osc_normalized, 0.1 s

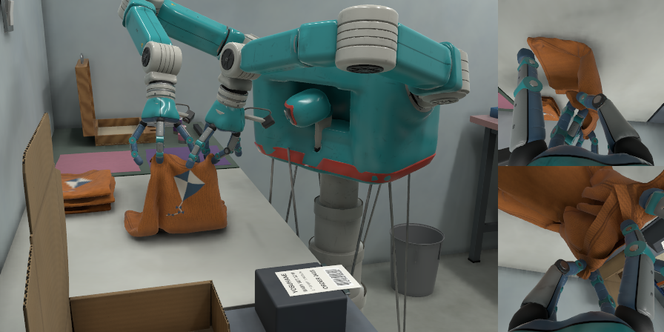R 473 -111 175, 28 29 -92, 52 75 40, 3, tips 0 2 120, 75 0 122, 0 18 121, -40 0 123. L 380 -47 173, 13 -26 -96, -14 95 -28, 1, tips 0 0 122, 83 0 119, 0 -14 125, -76 0 121. Base. Camera 1097 796 484, -67 -69 -28, -72 70 0

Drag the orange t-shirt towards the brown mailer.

[0.019, 0.028, -0.002, 0.000, 0.000, 0.000, 1.00, 0.000, 0.000, 0.000, 0.000, 0.000, 0.000, 0.000, 0.000, 0.000, 0.000, 0.000, 0.000, 0.019, 0.031, 0.001, 0.016, -0.008, 0.010, 1.00, 0.000, 0.000, 0.000, 0.000, 0.000, 0.000, 0.000, 0.000, 0.000, 0.000, 0.000, 0.000, 0.000, 0.000, 0.000]
